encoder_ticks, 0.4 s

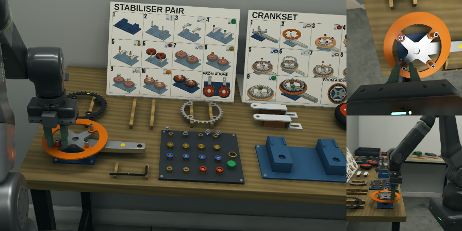R joints -1 30 113 0 37 7, 410 -59 59, 0 0 -100, -11 -99 0, 25. Torso joints 478. Base. Camera -441 -231 737, 81 -11 -57, -10 -99 5
2036,2384,3334,2050,2472,2132,25,478,0,0,2048

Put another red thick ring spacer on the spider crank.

2064,2339,3319,2050,2533,2104,25,478,0,0,2048
